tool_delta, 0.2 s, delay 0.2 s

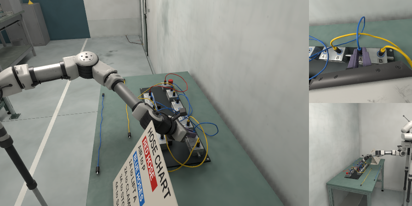R 147 584 651, 75 57 32, 41 -2 -91, 12. Base. Camera 648, -1 55 84, 100 2 0

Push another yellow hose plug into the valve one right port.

R502500491500500500510 B500500500
